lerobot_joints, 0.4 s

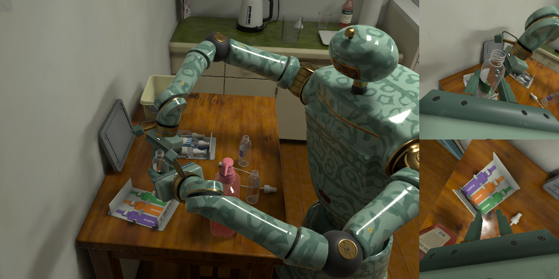R joints 131 33 -119 87 -97 73 7, 655 -185 880, 25 10 -96, 36 -93 0, 31. L joints 95 19 -63 70 -82 56 -58, 684 -55 992, 20 -92 -33, -98 -22 1, 37. Torso joints 165. Base. Camera 848 631 1618, -32 -73 -60, -92 39 1
{"right_j1.pos": 131.0, "right_j2.pos": 32.9, "right_j3.pos": -119.0, "right_j4.pos": 86.5, "right_j5.pos": -96.7, "right_j6.pos": 73.3, "right_j7.pos": 7.4, "right_grip.pos": 29, "left_j1.pos": 95.3, "left_j2.pos": 18.7, "left_j3.pos": -63.4, "left_j4.pos": 69.9, "left_j5.pos": -81.7, "left_j6.pos": 55.8, "left_j7.pos": -57.9, "left_grip.pos": 34, "t1.pos": 164.9, "forward.pos": 0.0, "left.pos": 0.0, "turn_left.pos": 0.0}

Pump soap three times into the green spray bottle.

{"right_j1.pos": 131.1, "right_j2.pos": 33.0, "right_j3.pos": -119.0, "right_j4.pos": 86.7, "right_j5.pos": -96.7, "right_j6.pos": 73.2, "right_j7.pos": 7.5, "right_grip.pos": 29, "left_j1.pos": 95.3, "left_j2.pos": 18.8, "left_j3.pos": -63.4, "left_j4.pos": 70.0, "left_j5.pos": -81.7, "left_j6.pos": 55.8, "left_j7.pos": -57.7, "left_grip.pos": 29, "t1.pos": 164.9, "forward.pos": -2.0, "left.pos": -19.7, "turn_left.pos": 3.1}
